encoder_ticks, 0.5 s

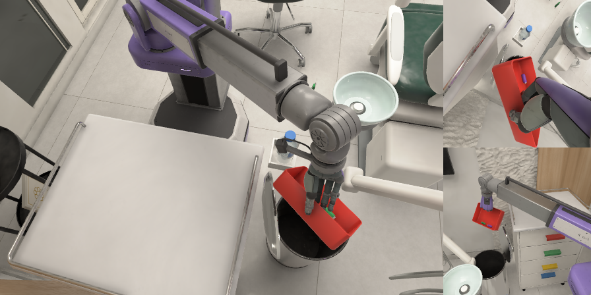R joints -51 104 266 -7 -88 -123, 598 573 993, 79 2 -62, -61 19 -77, 0, tips 17 41 121, 21 55 121, 5 51 122, -11 48 119, -28 51 106. Torso joints 532. Camera 787 467 1648, -41 -17 -90, -24 97 -8
1471,3226,266,1969,1045,651,0,17,41,121,21,55,121,5,51,122,-11,48,119,-28,51,106,532

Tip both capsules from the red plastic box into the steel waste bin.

1399,3151,266,1823,1165,540,1,16,64,109,20,37,114,5,44,119,-11,44,118,-28,51,107,532
